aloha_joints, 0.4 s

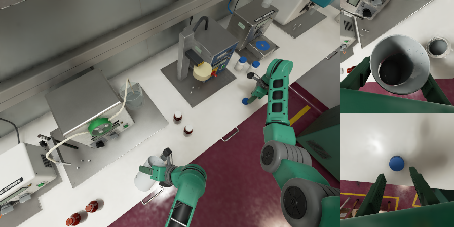R joints 52 9 24 59 144 111 -109, 324 -645 59, 0 0 -100, 36 -93 0, 54. L joints -58 -12 12 98 95 124 -31, 329 11 118, 52 41 -75, -44 -63 -64, 81. Torso joints 482. Base. Camera 247 -34 821, 32 -23 -92, -58 -81 0
[-1.006, -0.211, 0.213, 1.712, 1.657, 2.173, -0.546, 0.78, 0.902, 0.156, 0.416, 1.024, 2.511, 1.943, -1.903, 0.52, 0.482, 0.000, 0.000, 0.000]

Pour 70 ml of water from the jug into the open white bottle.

[-1.031, -0.125, 0.225, 1.576, 1.519, 2.303, -0.679, 0.67, 0.902, 0.157, 0.415, 1.023, 2.512, 1.944, -1.904, 0.52, 0.482, 0.000, 0.000, 0.000]
